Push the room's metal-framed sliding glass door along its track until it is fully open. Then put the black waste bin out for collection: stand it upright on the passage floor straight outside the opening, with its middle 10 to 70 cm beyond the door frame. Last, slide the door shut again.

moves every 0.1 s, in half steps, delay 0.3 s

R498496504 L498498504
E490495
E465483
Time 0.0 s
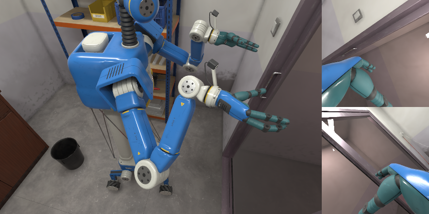C547 R580584331600498503503500400096t515488623i521606624m504606625e497650315 L597587420553490416421458455096t515512623i521394624m504394625e554652490

L496496503 E432468
E402453
E385445
E386446
E406455
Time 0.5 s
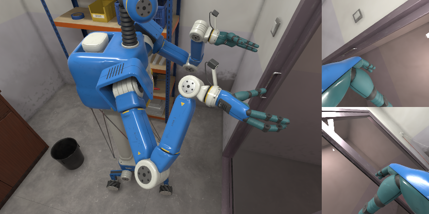C547 R580584331600498503503500400096t515488623i521606624m504606625e497650315 L597587420553490416421458455096t515512623i521394624m504394625e554653491

E440471
hold
hold
hold
hold
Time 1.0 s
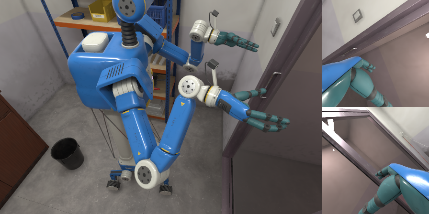C547 R580584331600498503503500400096t515488623i521606624m504606625e497650315 L597587420553490416421458455096t515512623i521394624m504394625e554652490

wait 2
R497498503
R497504503e498510500 L497504503e500508500
R497518503e500522500 L497518503e500522500
R499532502e500538500 L499534502e500538500
R499546502e496548501 L500546502e497548503
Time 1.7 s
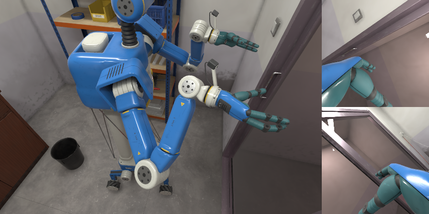C547 R580584331600498503503500400096t515488623i521606624m504606625e497650315 L597587420553490416421458455096t515512623i521394624m504394625e554652490

R499548502e495550503 L499550502e495552503
R499542502e497546503 L497544505e497548503
R497538503e500542500 L497538503e498542500
R497536503e500540500 L497536503e500540500
R497534503e502538500 L499536502e500540500
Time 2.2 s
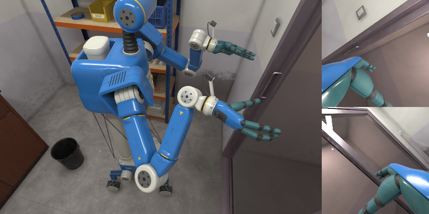C547 R580596331600498503503500400096t515488623i521606624m504606625e496660316 L597599420553490416421458455096t515512623i521394624m504394625e554662491

R499536502e502540500 L499536502e500540500
R499532502e504536499 L499532502e504536499
R499520502e507526496 L497522503e507526496
R497506503
hold
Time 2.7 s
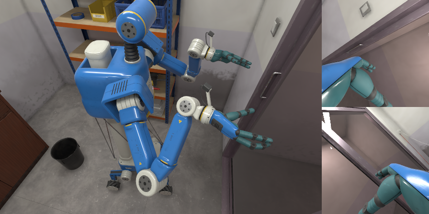C547 R580607331600498503503500400096t515488623i521606624m504606625e496671316 L597609420553490416421458455096t515512623i521394624m504394625e553673491

hold
hold
hold
R529532512509502504500t500508501i500493501m500492500 L511544512502490508500
R562566520516502509500t500512501i500488501m500488500 L521588520504480516500
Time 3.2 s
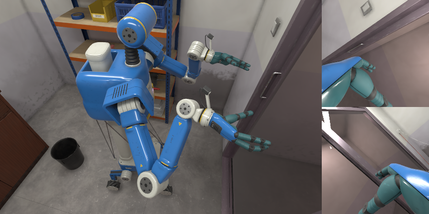C547 R579608331600498503503500400096t515488623i521606624m504606625e497674315 L597611420553490416421458455096t515512623i521394624m504394625e554677490

R579580529517502512500t500512501i500486501m500488500e540526532 L524610523504476518500e466552520
R576578534515500513500t500512500i500489500m500488500e538522530 L522608526506478517500e467546524
R569576541513500511500t500512500i500489500m500488500e537522535 L515606527508478519500e466542520
R565574549509500512500t500512500i500489500m500488500e538522538 L506604527509480521500e465540516
R561570560507498511500t500513500i500489500m500488500e540522540 L499606531511480520500e460544511
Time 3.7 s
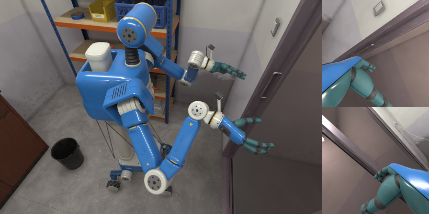C547 R593623335600504502501511401078t515500624i521592626m504594625e503678320 L602630424565498424433452444096t515512623i521394624m504394625e549684493

R559568568505496511500t500511500i500489500m500488500e539520544 L496606536511480520500e452550505
R555564576502494510500t500510500i500488500m500488500e540518546 L493604539513480520500e446548504
R547558579500494510500t500509500i500492500m500489500e538516547 L487600540513482522500e451540511
R538548573500494508500t500508500i500494500m500495500e533514544 L477600544513484522500e456534521
R526534560499496506500t500503500i500496500m500496500e527508535 L474596549513484522500e446538515
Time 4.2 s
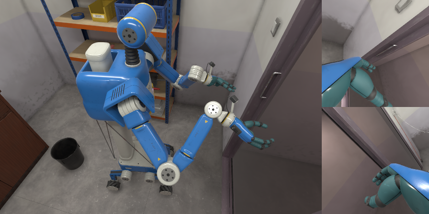C547 R610643350599515504501518402043t515518624i521575626m504576625e513684330 L603660432576517438454447429096t515512623i521394624m504394625e538697497

R512516534t500499500i500498500m500499500 L471594550515486521500e436538507
R501502512t500504499i500496499m500497499 L466592549516486523500e442532514
Rt500502500i500499500m500499500 L462590550516486523500e442528516
L459586553516486523500e434530507
Ri500501500m500501500 L455584554516488523500
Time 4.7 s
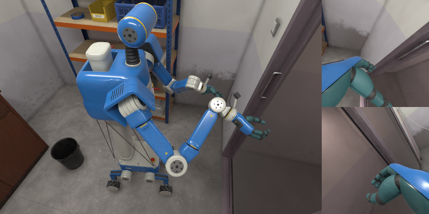C547 R618653365598520507503518402028t515524625i521567626m504567625e521686340 L598688445579540453476451417096t515512623i521394624m504394625e523707501

Ri500501500 L452582556516490523500e433524511
L448580559516490525500e430520510
L446578558514490525500
L441574557516490525500e430512508
L437572558517492527500e430510506
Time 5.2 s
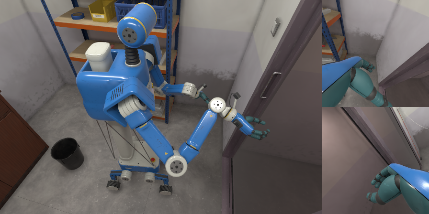C547 R618654364598520507504518402025t515527625i521566625m504567625e521687340 L586712460572562469495460408096t515512623i521394624m504394625e506715505

L434570559517494529500e438506514
L432566559515494527500e432504506
L432564559515494527500e433502503
L435558554515494527500e447496512
L459534534510496516500e475496514
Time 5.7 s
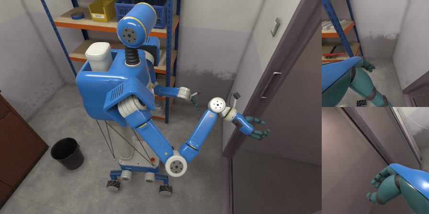C547 R618654364598520507504518402025t515527625i521567625m504567625e521686340 L569733476555582484510475404096t515512623i521394624m504394625e487718508

L486510511503498505500
L499500502
L500498500
hold
hold
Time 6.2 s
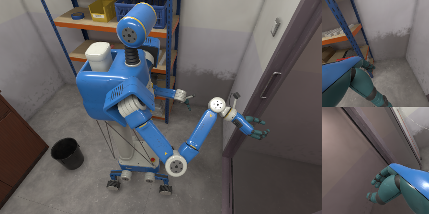C547 R618653365598520507504518402025t515527625i521567625m504567625e521687340 L558744486543590493516485403096t515512623i521394624m504394625e475717510

L498496500
R496494501
L498496500
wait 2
R497496503
R500500510500498500500
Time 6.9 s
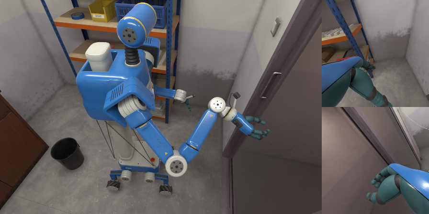C547 R618653364598520507504518402025t515527625i521567625m504567625e521686340 L557744486543590493516485403096t515512623i521394624m504394625e476717510

R510510533500496502500e513498513
R520522569499494504500e529496528
R527534609497490505500e544492547
R529540641493486506500e551488562
R523540661489484505500e556482571
R512536666486484503500e555478576
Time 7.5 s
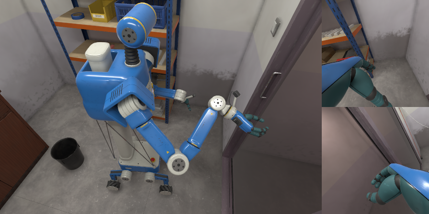C547 R621657375597522511507518402025t515527625i521567625m504567625e526686346 L557744485543590493516485403096t515512623i521394624m504394625e476718510

R499532656485484499500e550476573
R490524634485486495500e539476563
R487516604487488495500e528480551
R489508566491492496500e518486535
R493502530
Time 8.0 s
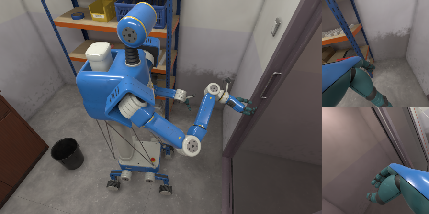C547 R625667413595526520518508402025t515527625i521567625m504567625e538681361 L557744486543590493516485403096t515512623i521394624m504394625e475717510

R497498505498498500500
hold
hold
hold
hold
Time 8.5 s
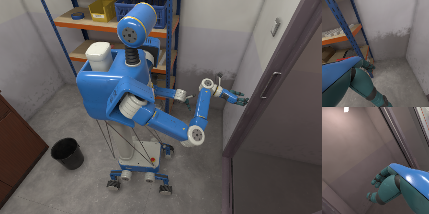C547 R623670429594525523524500403025t515527625i521567625m504567625e542678369 L557744486543590493516485403096t515512623i521394624m504394625e476718510

hold
R500498498
hold
hold
hold
B505503503
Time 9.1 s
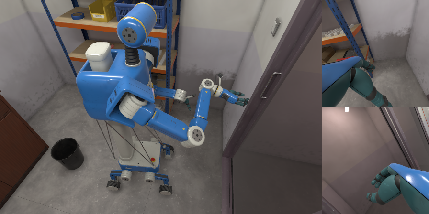C547 R624670429594525524524500403025t515527625i521567625m504567625e542678369 L557744486543590493516485403096t515512623i521394624m504394625e476717510

B516509512
B529517522
B538522529
R509504513 B542524530
B537521527
B525514518
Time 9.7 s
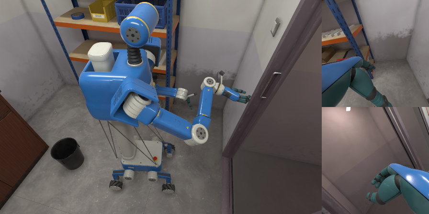C547 R629669436593525527528500404025t515527625i521567625m504567625e551678375 L561743491543590495520485403096t515512623i521394624m504394625e480717514

B510505508
hold
hold
hold
R504502502500500500500
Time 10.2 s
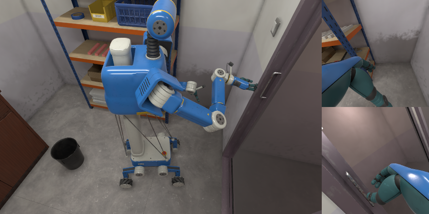C547 R648671461590526534535499406025t515527625i521567625m504567625e573678391 L575745510543590497528484405096t515512623i521394624m504394625e490717523

hold
hold
hold
hold
R500498496
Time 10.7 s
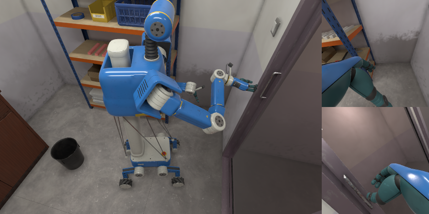C547 R647670458591525534535500406025t515527625i521567625m504567625e572679390 L574744508543590498527485405096t515512623i521394624m504394625e490718523

R506500499
R529502503e494512517
R551504506e488524532
R561510507500498500500e490518535
R563510507
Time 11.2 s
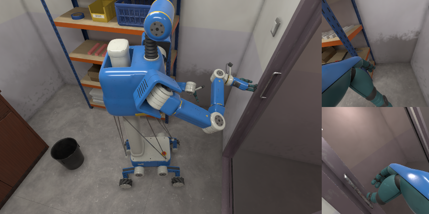C547 R647670459591525534535500406025t515527625i521567625m504567625e572679390 L574744508543590498527485405096t515512623i521394624m504394625e490717523

R559508507
R555506508
R545506509
R535506510
R532506512
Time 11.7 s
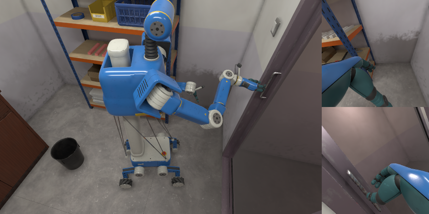C547 R664673461590525535536500407025t515527625i521567625m504567625e572679400 L574744508543590498527485405096t515512623i521394624m504394625e490717523

R529504511
hold
R502498500
hold
hold
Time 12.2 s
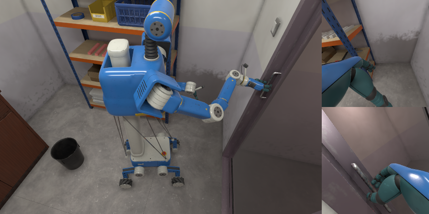C547 R674676464590525535536500407025t515527625i521567625m504567625e573676406 L574744508543590498527485405096t515512623i521394624m504394625e490717523

R504496500t500506500i500495500m500496500
R512498501500502500500
R510498501i500494500m500496500e507486509
R504498502t500505500i500494500m500495500
Rt500505500i500494500
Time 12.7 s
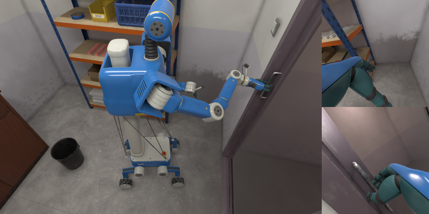C547 R675676464590525535536500407024t515528625i521566626m504566625e574676406 L574744508543590498527485405096t515512623i521394624m504394625e490717523

Rt500505500i500494500m500495500
Rt500505500i500494500m500495500
Rt500505500i500494500m500495500
R495498491500502500500t500505500m500495500
R494498481500504500500t500505500m500495500
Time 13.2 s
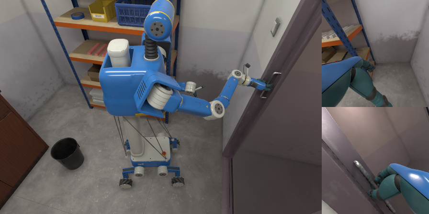C547 R677676465591525534535500406007t515536625i521557626m504559625e574674408 L574744508543590498527485405096t515512623i521394624m504394625e490718523

R490498463500506500500t500507498i500494498m500499500
R485496443500508500500t501522492i499488496m500497498
R480496416500512500500t502535485i498482492m500494496
R475498390502516500500t503543482i498483491m500493496e490522433
R472498362502520500500t503546481e487522419
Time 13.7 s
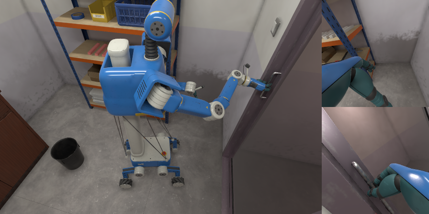C547 R676676463591525533534500406004t516533627i521551626m504552625e574675406 L574744508543590498527485405096t515512623i521394624m504394625e490718523

R469498349500522500500e480522416
R468498345500522500500e477522418
R471498350500522500500e468528431
R474498360500520500500e463534442
R477500370500518498500t504544482e465524442
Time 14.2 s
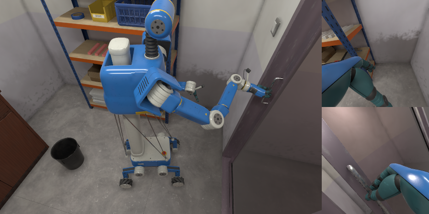C547 R670676444594525523524500403006t516525627i520545623m504546621e571680391 L574744509543590497527484405096t515512623i521394624m504394625e490718523

R479500372500516498500e466512433
R479498370500516500500e466506429
R478500364500516500500e461502428
R476500360500514500500e457500426
R476500358500514500500e453496427
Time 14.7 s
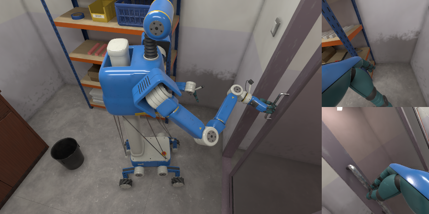C547 R661676411596525510510501400005t515527627i520546624m504548622e560688369 L574744508543590498527484405096t515512623i521394624m504394625e490718523

R475500356500514498500e454492431
R476500358500514498500e452488433
R474500362500514500500e451486437
R474500364500514500500e446498452
R471498366500514500500e441506462
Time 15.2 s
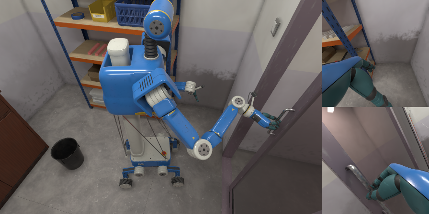C547 R655676385597525502502501400004t515528627i520545623m504548622e550688354 L574744509543590498527484405096t515512623i521394624m504394625e490718523

R469498367498514500500e441500460
R467498367498512500500e444486454
R465498367500512500500e443492462
R465498367500512500500e445500474
R465500367500512500500e449494474
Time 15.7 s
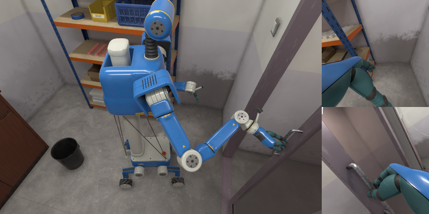C547 R648676356597525493493500400000t514533626i520544623m504548622e536687342 L574744508543590498527484405096t515512623i521394624m504394625e490717523

R465500367500512500500e452482467
R465498369500512500500e455490477
R465498371500512500500e461502490
R466500383500510498500e467498490
R470500397500510498500e474488485
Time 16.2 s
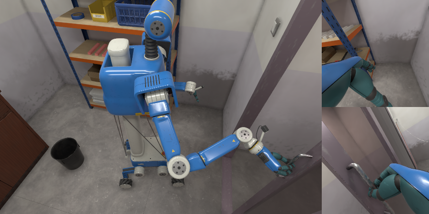C547 R641676327596525486485500401000t514534625i520543623m504547622e522685334 L574744509543590498527484405096t515512623i521394624m504394625e490718523

R475500418
R478500434500506500500t505534485
R481500444i499485492
R482500446500504502500
R481500442500506502500e488484487
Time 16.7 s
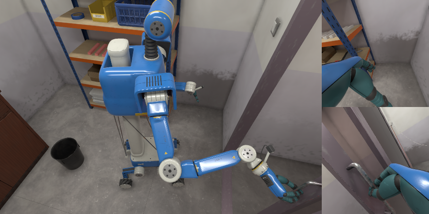C547 R635676303595524479478500402000t514536625i520545623m504547622e515684331 L574744508543590498527485405096t515512623i521394624m504394625e490717523

R481500442500506500500
R483500454i499487493
R488500467
Rt505535484
hold
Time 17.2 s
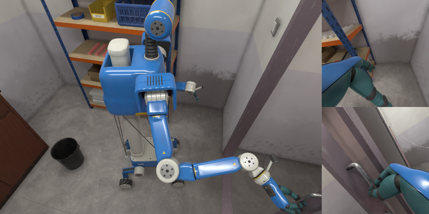C547 R633676293594525476476500403000t514536625i520544623m504547622e513682329 L574744509543590498527484405096t515512623i521394624m504394625e490717523

R489500473t504527489i499491495m500500499
R489500477t501510498i500497499m500500499
R490500483t500499500i500501500m500501500
R493500491t500498500i500504501m500503501
R496500496t500498499i500506500m500505501
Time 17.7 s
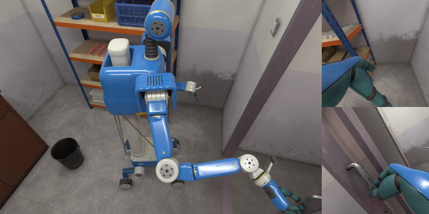C547 R633676292594525476476500403000t514535625i520543623m504546621e512682329 L574744509543590498527484405096t515512623i521394624m504394625e490717523

R500500504t501490498i500521502m499516502
R501498510t501487497i500523502m500520503
R498498514t501490498i500518502m500521503
R487496514t500498500i500512501m501519503
R471496513t500503500m501516501e477498495
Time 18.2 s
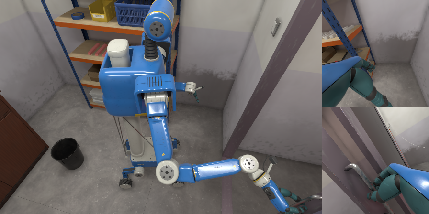C547 R632676292594525476475500403009t514527625i521550623m504551622e513682330 L574744507543590498527485405096t515512623i521394624m504394625e490717523

R456496519t500503501m501512501
R446496534m500501500
R437496552m499495500
R427496565t500501500m499493500e442534523
R425494569e443538529
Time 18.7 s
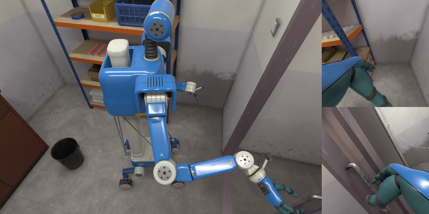C547 R628676296594525475475500403040t515520624i521572625m505578625e509683329 L574744508543590498527485405096t515512623i521394624m504394625e490718523

R451494546
R482496518
hold
hold
hold
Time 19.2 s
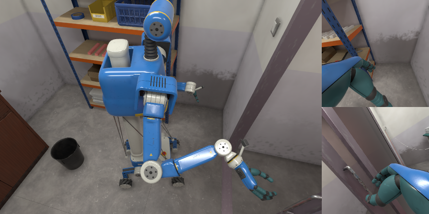C547 R611676311594525476475500403036t515521625i521572625m504572625e495690334 L574744508543590498527485405096t515512623i521394624m504394625e490717523

hold
R496494504
R497494506
hold
hold
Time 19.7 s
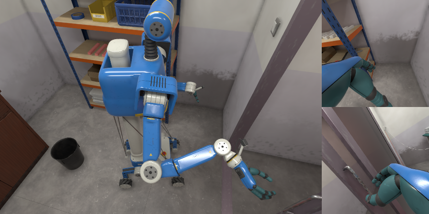C547 R611676311594525476475500403036t515521624i521572625m504572625e495690334 L574744508543590498527485405096t515512623i521394624m504394625e490717523

hold
R498500504
R499508510497496506500
R501524522494490515500e493506505
R502542534490484521500e489514513
R502558548487480530500e484518518
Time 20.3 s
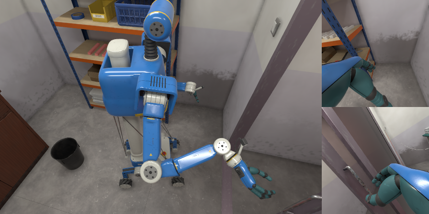C547 R611676312594525476475500403036t515521624i521572625m504572625e495690334 L574744508543590498527485405096t515512623i521394624m504394625e490717523

R499572563484472536500e480520520
R495584575480466540500e474522523
R488594588477460543500e471524528
R483596597475456543500e468524534
R474600608473450543500e464526536
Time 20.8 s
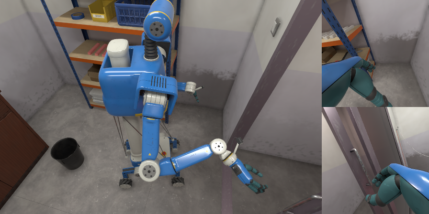C547 R612690322589544487492487401036t515521624i521572625m504572625e492693338 L574744508543590498527485405096t515512623i521394624m504394625e490717523

R467598619469446544500e462524539
R460590623468442538500e460522541
R454580626468440534500e459520545
R450568627469440528500e459518545
R450556627470440522500e461516545
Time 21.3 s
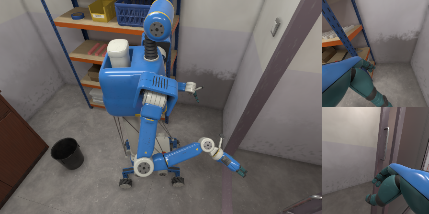C547 R606719350565575505542469414036t515521624i521572625m504572625e483700347 L574744508543590498527485405096t515512623i521394624m504394625e490718523

R449546619471442513500e461512545
R452532610473446507500e463508543
R457520602474452505500e468506540
R462512591478456501500e474506535
R467506578482462498500e475504531
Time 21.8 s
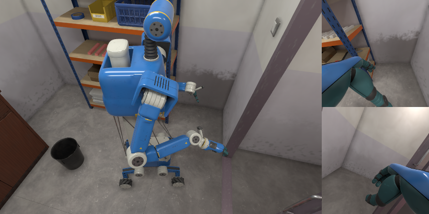C547 R592737383542590509585465460036t515521624i521572625m504572625e472705360 L574744508543590498527485405096t515512623i521394624m504394625e490718523

R473500565485470496500e479502527
R480496553487476495500e484500522
R486496536491482495500e489500513
R490496521496490496500e493500507
R495496509e496500502
